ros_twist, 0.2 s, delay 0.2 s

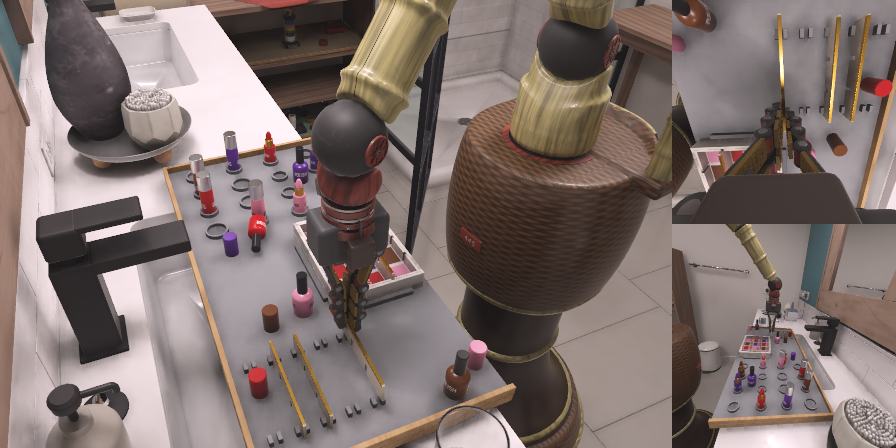R 598 153 76, 1 0 -100, 99 -15 1, 3. Base. Camera 874 585 648, -40 -67 -63, -86 52 0

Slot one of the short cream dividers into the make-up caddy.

twist: {linear: {x: -0.067, y: -0.071, z: 0.060}, angular: {x: 0.01, y: -0.02, z: -0.68}}
gripper: {position: 0.000}
cmd_vel: {linear: {x: 0.000, y: 0.000}, angular: {z: 0.00}}
